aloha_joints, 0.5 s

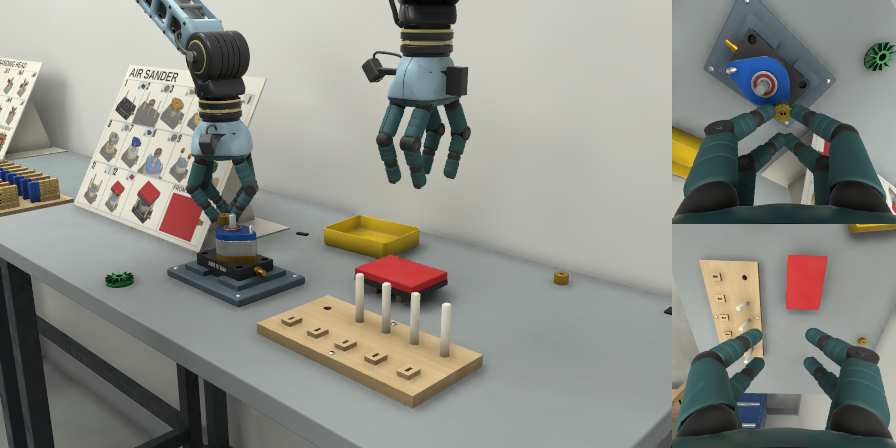R joints 86 62 -109 111 -100 70 -131, 424 -262 1069, 0 0 -100, 100 5 0, 44, tips 18 -30 131, 19 30 131, -19 31 131, -19 -31 131. L joints 80 19 -122 102 -109 59 -139, 355 46 972, 0 0 -100, -64 77 0, 13, tips 19 13 130, 19 -16 130, -19 -4 131, -19 5 131. Torso joints 931. Base. Camera -238 -785 1258, 67 68 -29, 71 -70 -1
[1.400, 0.327, -2.127, 1.784, -1.910, 1.028, -2.419, 0.11, 0.019, 0.013, 0.130, 0.019, -0.016, 0.130, -0.019, -0.004, 0.131, -0.019, 0.005, 0.131, 1.499, 1.083, -1.896, 1.941, -1.751, 1.222, -2.292, 0.40, 0.018, -0.030, 0.131, 0.019, 0.030, 0.131, -0.019, 0.031, 0.131, -0.019, -0.031, 0.131, 0.931, 0.000, 0.000, 0.000]

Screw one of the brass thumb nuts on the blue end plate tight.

[1.414, 0.311, -2.135, 1.772, -1.884, 1.016, -2.591, 0.00, 0.019, -0.013, 0.115, 0.019, 0.022, 0.105, -0.019, 0.034, 0.098, -0.019, -0.032, 0.099, 1.498, 1.084, -1.896, 1.940, -1.751, 1.221, -2.293, 0.40, 0.019, -0.031, 0.131, 0.019, 0.031, 0.131, -0.019, 0.031, 0.131, -0.019, -0.031, 0.131, 0.931, 0.000, 0.000, 0.000]
